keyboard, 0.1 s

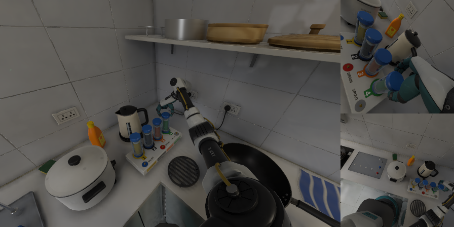R -19 465 639, 0 100 1, -100 0 3, 56, tips 15 11 124, 24 82 126, 7 82 125, -10 40 66, -22 39 59. Base. Head -45 34. Camera 1465, 1 58 81, 100 -2 0

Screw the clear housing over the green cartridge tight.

> w1 q4 x18 thumb 0 2 0 index 0 -2 0 middle 0 -2 0
